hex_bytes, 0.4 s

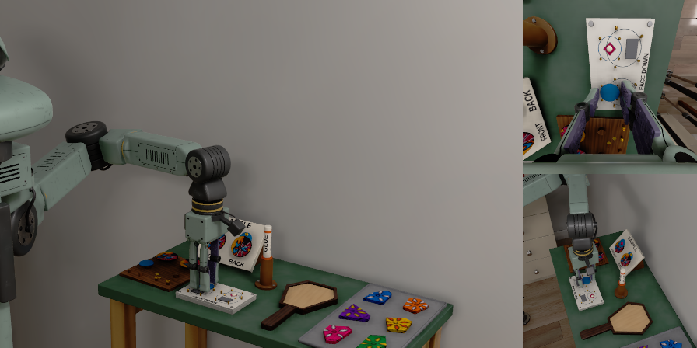R -92 724 1657, 0 100 0, -53 0 -85, 35. Camera 757, 1 29 96, 100 -3 0

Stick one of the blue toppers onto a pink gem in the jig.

8008017DB800800800B37
